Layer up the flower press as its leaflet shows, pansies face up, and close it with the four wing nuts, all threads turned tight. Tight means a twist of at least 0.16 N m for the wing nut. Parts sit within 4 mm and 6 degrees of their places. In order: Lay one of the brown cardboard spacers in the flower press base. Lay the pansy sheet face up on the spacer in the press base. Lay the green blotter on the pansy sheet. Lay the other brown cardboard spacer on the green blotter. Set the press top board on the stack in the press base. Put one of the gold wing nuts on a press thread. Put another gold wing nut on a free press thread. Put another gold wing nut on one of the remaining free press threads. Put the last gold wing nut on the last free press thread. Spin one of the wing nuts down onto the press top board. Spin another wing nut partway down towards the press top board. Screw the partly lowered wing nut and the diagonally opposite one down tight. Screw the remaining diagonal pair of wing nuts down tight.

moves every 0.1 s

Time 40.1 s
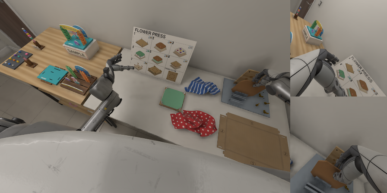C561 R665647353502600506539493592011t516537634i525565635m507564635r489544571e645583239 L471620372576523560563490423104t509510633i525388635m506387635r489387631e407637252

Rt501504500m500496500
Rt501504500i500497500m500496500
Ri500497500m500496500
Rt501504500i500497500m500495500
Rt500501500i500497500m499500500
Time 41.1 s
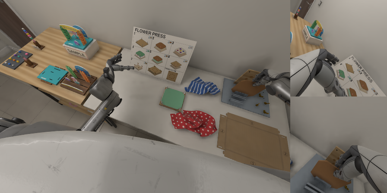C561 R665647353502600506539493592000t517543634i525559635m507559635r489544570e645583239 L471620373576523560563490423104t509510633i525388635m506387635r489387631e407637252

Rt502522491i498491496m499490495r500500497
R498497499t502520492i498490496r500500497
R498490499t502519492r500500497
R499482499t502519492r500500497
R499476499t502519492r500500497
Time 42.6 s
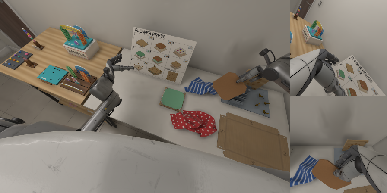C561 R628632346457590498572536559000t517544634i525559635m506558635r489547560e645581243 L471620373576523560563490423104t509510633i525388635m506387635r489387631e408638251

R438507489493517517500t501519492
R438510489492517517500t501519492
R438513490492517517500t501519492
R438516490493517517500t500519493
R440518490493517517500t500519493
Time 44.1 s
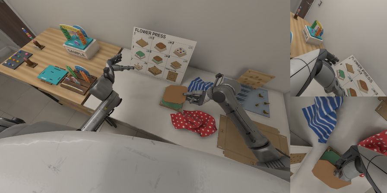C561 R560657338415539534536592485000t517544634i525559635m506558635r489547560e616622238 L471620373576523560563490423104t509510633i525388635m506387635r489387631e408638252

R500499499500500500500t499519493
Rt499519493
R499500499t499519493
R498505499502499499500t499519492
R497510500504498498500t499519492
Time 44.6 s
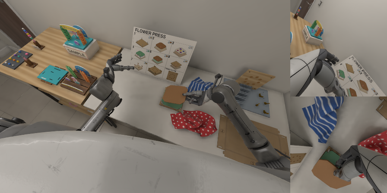C561 R559658338415539534537592487000t517544634i525559635m506558635r489547560e616622238 L471620373576523560563490423104t509510633i525388635m506387635r489387631e408638252

R498515500504498500500t499519492
R499518499503499502500t499519492
R500517499502500503500t499519492
R501514499502501503500t499514495i498492497m500493497
R500509499500501502500t500505498i499497499m500498499
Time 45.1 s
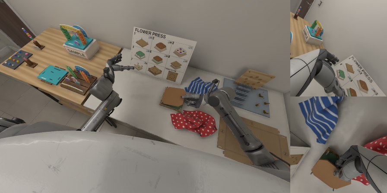C561 R559667338413534535534594492000t517544634i525559635m507558635r489547560e613624235 L471620373576523560563490423104t509510633i525388635m506387635r489387631e408638252

R499504500497501500500t500499500i500501500m500501500
R498500500496502498500
R499500500496502495500i500501500m500501500
R499502499495501491500t500499500i500501500m500501500
R500504499494500488500t500497500i500503500m500503500e502496517
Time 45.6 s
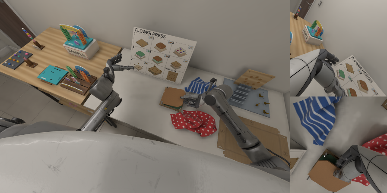C561 R559668338416543534540590484003t517542634i525561635m507561636r489547560e612625238 L471620373576523560563490423104t509510633i525388635m506387635r489387631e408638252

R503504498494500487500t499493500i500505500m500506500r500499503
R507503497495500488500m500505500r500497507
R510501495497500492500t499497500r500497507
R512500494499500496500t500499500r500498507
R514500493
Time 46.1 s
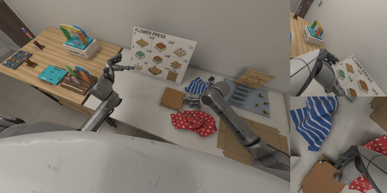C561 R564671336425559531554581478014t516536634i525566635m507566635r489544569e614622242 L471620372577523560563490423104t509510633i525388635m506387635r489387631e408638251

R516497493500499499500t500498500i500501500m500501500r500500503
R519486494501496498500t500497500i500503500m500502500r500500502
R524473496502493495500m500502500
R536462500503489492500
R549456504504486490500
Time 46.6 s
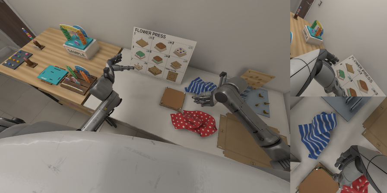C561 R579659334427565524564576488019t516533634i525569635m507568635r489543571e624615240 L471620373577522560563490423104t509510633i525388635m506387635r489387631e408638252

R557455510505484489500
R561457514505484489500e533455510
R563459517505484489500
R563461518505485488500
R563464519505485488500
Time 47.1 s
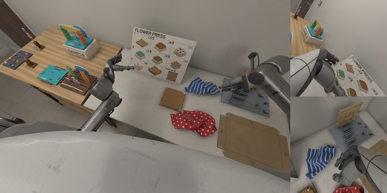C561 R612638342437577510578561515020t516533634i525569635m507568635r489543571e640593244 L471620373576523560563490423104t509510633i525388635m506387635r489387631e408638251

R563466520505484488500
R563468521505483488500
R562471522506483487500
R562474522507482485500
R560478522507480484500
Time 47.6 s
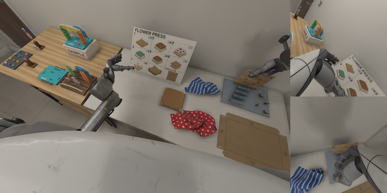C562 R643625352452588501580543542020t516533634i525569635m507568635r489543571e645577250 L471620372576523560563490423104t509510633i525388635m506387635r489387631e408638251

R558483522508478483500
R554490522508476481500
R547500520509473479500
R538508517510472478500
R527515512509474480500
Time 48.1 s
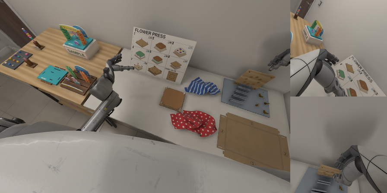C562 R672622363485599499560510580020t516533634i525569635m507568636r489543571e645573255 L471620372576523560563490423104t509510633i525388635m506387635r489387631e408638251

R517518507508479483500
R508517504506485489500
R502513501504491493500
R498507500
R498502499501499499500
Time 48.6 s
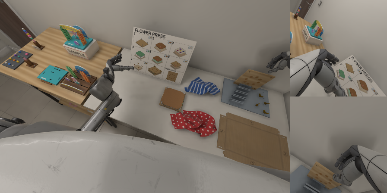C562 R679629366502600506539493592020t516533634i525569635m507568636r489543571e644576253 L470620372576523560563490423104t509510633i525388635m506387635r489387631e407637251

R498499499
hold
R498500500
R499504501
R500510503
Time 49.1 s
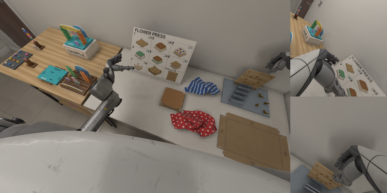C561 R679631366502600506539493592020t516533634i525569635m507568636r489543571e644577254 L471620372576523560563490423104t509510633i525388635m506387635r489387631e407638251

R501518506
R502525508
R502526506e491510514
R500523502
R499515500
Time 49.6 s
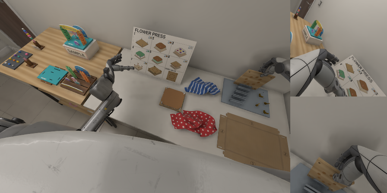C562 R680642369502600506539493592020t516533634i525569635m507568636r489543571e641582259 L471621372576523560563490423104t509510633i525388635m506387635r489387631e407638251

R499508499t500502500i500499500m500498500
R499503499t501505500i500496500m500495500
Rm500495500
Rt501505500i500496500m500494500
Rt501504500i500495500m500494500
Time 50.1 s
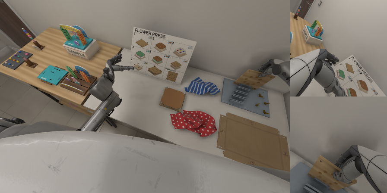C562 R680645369502600506539493592010t516538634i525565635m507563636r489543571e640584260 L471620372576523560563490423104t509510633i525388635m506387635r489387631e408638251

Rt501504500m500494500
Rt500499500i500495500m500499499
Ri500495500
Ri500495500
Rt501511497i499498498m500494498r500500499
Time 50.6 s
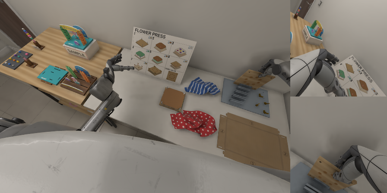C562 R680645369502600506539493592007t516536635i526559636m507560635r489543571e640584260 L471620372576523560563490423104t509510633i525388635m506387635r489387631e408638251

Rt502520494i499495497m499491497r500500497
Rt503526490i498491495m499488495
R499496499t503524491r500500497
R499489499t502523491r500500497
R499480499t502523491m499488494r500500497
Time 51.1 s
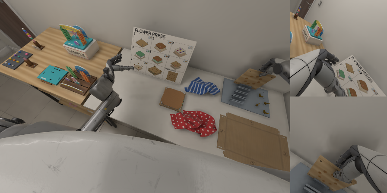C562 R680643369502600507539493592003t517540634i526559635m507559635r489544567e640583260 L471620372576523560563490423104t509510633i525388635m506387635r489387631e407638251

R498474499500501500500t502523491r500500497
R497472498499502502500t502523491r500501497
R491476498497505507500t502523491r500501497
R483481497495510512500t502523491r500501497
R469485494492514517500t502523491
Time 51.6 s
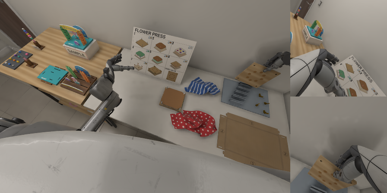C562 R675632368490600502549503587003t517540634i526560635m507559635r489545562e642578259 L470620372576523560563490423104t509510633i525388635m506387635r489387631e407638251

R457485492491516521500t502523491r500501498
R448487490491516522500t502523491
R444490488491516521500t502523491r500502499e501498500
R441495486491516521500t502523491
R440498485491516521500t502523491
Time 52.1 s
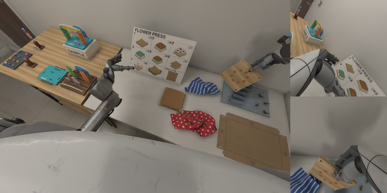C562 R646627362453588496564537567003t517539634i526560635m507559635r489547560e643577258 L471620372576523560563490423104t509510633i525388635m506387635r489387631e408638251

R439502485491515521500t502523491
R439506484491514520500t502523491
R438510482491514520500t502523491
R438512481492514519500t502523491
R438515480492514519500t502523491
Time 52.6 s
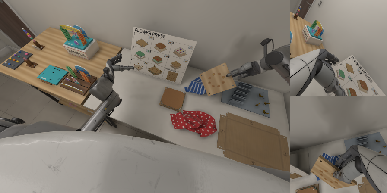C562 R616630355428570500562564545003t517539634i526559635m507559635r489547560e641585253 L471620372576523560563490423104t509510633i525388635m506387635r489387631e408638251

R439519479492514520500t502523491
R440522479492514520500t502523491
R440525479492514519500t502523491i498491497
R442527479492514519500t502523491
R444529478492514519500t502523491
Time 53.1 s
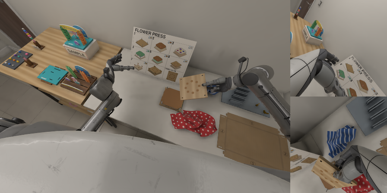C562 R582643344409539516542589517003t517539634i525560635m507558635r489547560e634602244 L471620372576523560563490423104t509510633i525388635m506387635r489387631e408638251

R448530478492515520500t502523491
R452531480492515520500t502523491
R462528484493513517500t502523491
R473523489494511514500t502523491
R485517493496508511500t502523491
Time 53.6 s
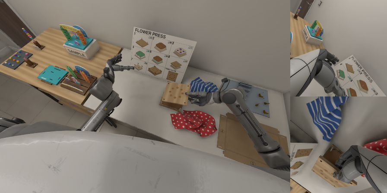C561 R562657338407514534514599498003t517539634i525559635m507558635r489547560e620619233 L471620373576523560563490423104t509510633i525388635m506387635r489387631e408638252

R493512496497505507500t502523491
Rt502523491
R500501499500501501500t502523491
Rt502523491m499488494
Rt502523491
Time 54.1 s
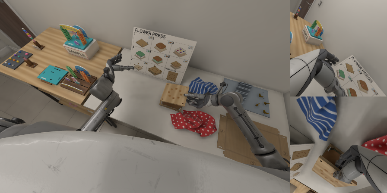C561 R561659337408510537509599496003t517539634i525559635m507558635r489547560e617621230 L471620373576523560563490423104t509510633i525388635m506387635r489387631e408638252

Rt502523491
R499501499501500499500t502523491
R498504500t502523491
R498508500502500498500t502523491
R498510500503500497500t502523491
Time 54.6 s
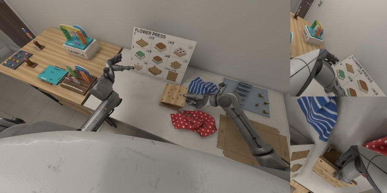C561 R560661338408511538511599498003t517539634i525559635m507558635r489547560e617622230 L471620373576523560563490423104t509510633i525388635m506387635r489387631e408638252

R498510499t502523491
R498508499501500499500t502523491
R500506499t502523491
R501504499t502523491
R501504499t502523491
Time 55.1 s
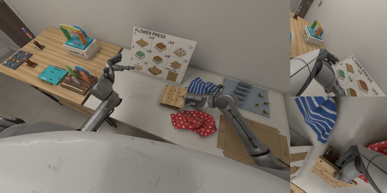C561 R560666338408513538514599499003t517539634i525559635m507558635r489547560e615623230 L471620373576523560563490423104t509510633i525388635m506387635r489387631e408638251

R501504499499500499500t502523491
R501504499496500496500t502523491
R501504499494500494500t501518494i499493498m499491496
R500502499494500493500t500506498i499498499m500497498
R499499499495500492500t500499500i500500499m500500499
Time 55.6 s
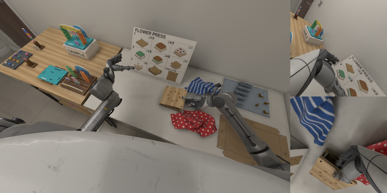C561 R561668337410522536521598493004t517539635i526560635m507559635r489547560e616622232 L471620373576523560563490423104t509510633i525388635m506387635r489387631e408638251

R498497500495501490500i500501500m500501500
R498496500496500490500t500499500
R497497500495500489500t500499500i500501500m500500499
R497498500495500487500t500497499i500503499m500502499
R497499501495500486500t499494499i500507499m500507499r500499503
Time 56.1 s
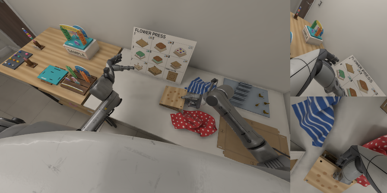C561 R561669338417545534542589483011t516536634i526563635m507563635r489547560e616621238 L471620373576523560563490423104t509510633i525388635m506387635r489387631e408638251

R498500500494500486500t499496500i500506500m500508500r500497506
R501500499495500489500t500498500m500507500r500497507
R504501498497500493500r500498507
R507503496499500496500t500501500m500499500
R509504495i500499500r500500503e506495497
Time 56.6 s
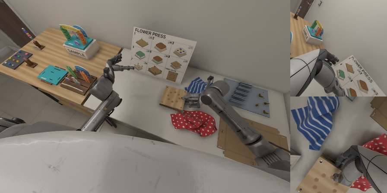C562 R563670337425559531554581478020t516533634i526569635m507570635r489543570e616621244 L471620372576523560563490423104t509510633i525388635m506387635r489387631e408638251

R512503494
R515498493r500500501
R516484492
R517469492
R516463493
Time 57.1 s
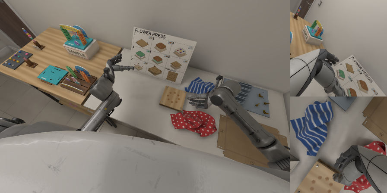C561 R570665334425559531554581478019t516533634i526568635m507569635r489543571e622616240 L471621373577523560563490423104t509510633i525388635m506387635r489387631e408638251

R514467494
R510476495
R506485497
R502492498
hold
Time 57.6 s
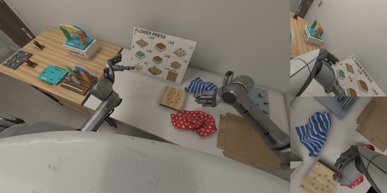C561 R575654332425559531554581478019t516533634i526568635m507569635r489543571e628611238 L471621373576523560563490423104t509510633i525388635m506387635r489387631e408638251

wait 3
Rm500499501
Rt499496501i499507502m500496498
Rt497483503i498521504m499484485
Rt495471502i495534502m499480466
Rt494463498i493534497m499485455
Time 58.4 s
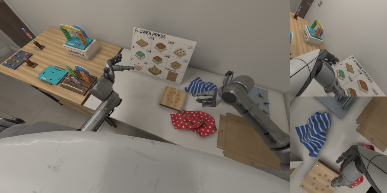C561 R575654332425559531554581478044t512512637i523596639m505549610r489543571e628611238 L471621373576523560563490423104t509510633i525388635m506387635r489387631e408638251

Rt496472496i494523495
Ri495511496m501499483
Rm501499493
Rm501500494
R501499500500499500500t501503500i500502499
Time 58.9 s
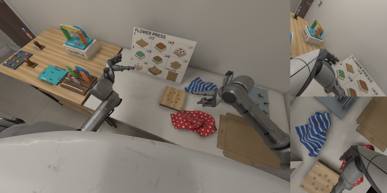C561 R575654332425559531554581478070t509490633i516607636m507546582r489543571e628611238 L471621373576523560563490423104t509510633i525388635m506387635r489387631e408638251

R506500502501498500500t501507501i500498500
R513501504502496500500t502509501i500495500
R523502506503494500500t502510500i500495499
R532503508505491500500t502510500i500498498
R541504508507489500500t502510500
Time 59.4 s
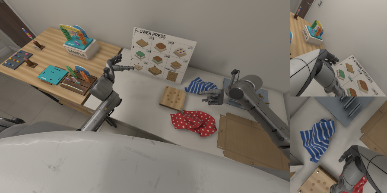C561 R585655334422557526556582487053t511503634i517598637m507547580r489543571e631607238 L471621373576523560563490423104t509510633i525388635m506387635r489387631e408638251

R548505506509487501500t502510500i500497499
R553505503512486502500t502511500i500493500
R555505499515486502500t502510500i500490500
R555505494517486501500t502510500i500489500
R554505490520487500500t502509500i500489500
